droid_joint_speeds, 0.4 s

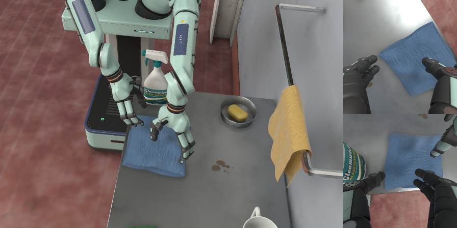R joints -28 62 -6 76 8 39 6, 677 181 967, 12 47 -87, 99 -12 7, 76, tips 0 -50 177, 15 48 178, -15 48 178. L joints 5 62 -2 46 -37 73 34, 824 307 975, 17 -5 -98, -56 -83 -5, 115, tips 0 70 177, 15 -68 178, -15 -68 178. Torso joints 582. Camera 1563 323 2033, -64 -2 -77, -8 100 5

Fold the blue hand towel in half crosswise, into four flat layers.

[-0.01, -0.02, -0.14, -0.12, -0.16, 0.30, -0.01, 0.28, 0.000, -0.035, 0.000, 0.000, 0.036, 0.000, 0.000, 0.035, 0.000, 0.12, -0.03, 0.14, 0.00, -0.06, 0.14, -0.85, 0.24, 0.000, 0.000, 0.000, 0.000, 0.000, 0.000, 0.000, 0.000, 0.000, 0.000]
